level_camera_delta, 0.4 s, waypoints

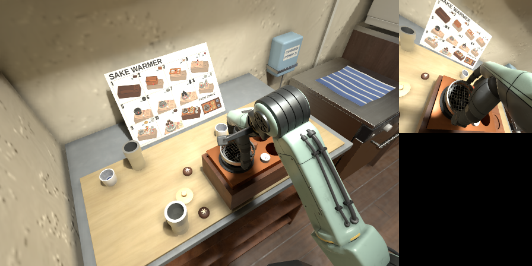R 77 474 392, 0 100 0, -19 0 98, 63, tips 19 0 149, 19 109 150, 8 54 76, -13 52 67. Base. Camera 651, -5 72 69, 100 7 0

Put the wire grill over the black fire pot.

R498504501499500500485t501521500i501480500m500500500r500500500
